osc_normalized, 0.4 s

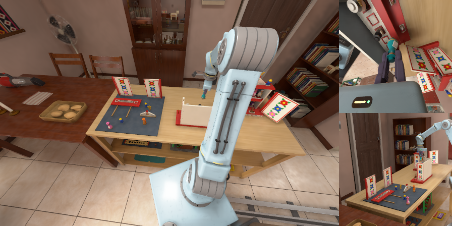R 479 -239 268, 0 0 -100, 79 -61 0, 13. Base. Head -19 49. Camera 14 159 710, 62 -21 -76, -32 -95 0

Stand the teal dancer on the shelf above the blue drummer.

[-0.202, -0.046, -0.260, 0.003, 0.001, -0.428, 1.00, 0.000, 0.000, 0.000, 0.000, 0.000]
